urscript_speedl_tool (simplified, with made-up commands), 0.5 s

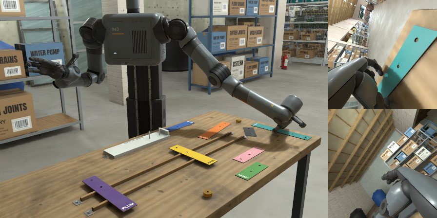R -459 161 1157, 32 -6 -95, -89 -36 -28, 96, tips 17 -13 122, 29 106 123, 6 107 125, -18 107 121. L 542 515 1357, -36 84 41, -67 8 -74, 36, tips 17 -11 112, 27 -82 114, 6 -44 75, -13 -40 66. Base. Camera 525, -1 28 96, 100 2 0

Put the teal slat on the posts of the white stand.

right: speedl(in_tool([0.000, 0.000, 0.000, 0.00, 0.00, 0.00]), a=5)
right: rq_move(0)
right: set_thumb([0.000, 0.000, 0.000])
right: set_index([0.000, 0.000, 0.000])
right: set_middle([0.000, 0.000, 0.000])
right: set_ring([0.000, 0.000, 0.000])
left: speedl(in_tool([0.003, 0.000, 0.004, 0.00, 0.00, 0.00]), a=5)
left: rq_move(225)
left: set_thumb([0.000, -0.017, -0.007])
left: set_index([-0.001, 0.017, -0.008])
left: set_middle([0.000, 0.000, -0.005])
left: set_ring([0.000, 0.000, -0.005])
set_base([0.000, 0.000, 0.000])
